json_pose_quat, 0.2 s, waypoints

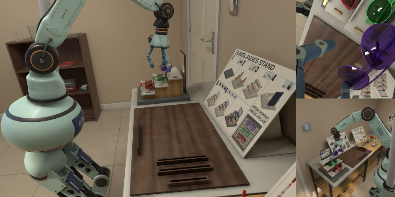R 448 160 201, -17 -6 -98, 98 3 -17, 116, tips 0 -26 146, 74 41 146, -76 43 145. Base. Camera 386 -872 473, 0 92 -40, 100 -3 -9
{"arm": {"position": [0.448, 0.160, 0.201], "rotation": [0.041, -0.692, -0.716, 0.081], "gripper": 0.116, "thumb": [0.000, -0.026, 0.146], "index": [0.074, 0.041, 0.146], "middle": [-0.076, 0.043, 0.145]}, "base": [0.000, 0.000, 0.000]}

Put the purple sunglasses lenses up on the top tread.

{"arm": {"position": [0.476, 0.218, 0.201], "rotation": [0.043, -0.694, -0.714, 0.082], "gripper": 0.100, "index": [0.051, 0.038, 0.152], "middle": [-0.054, 0.040, 0.152]}}
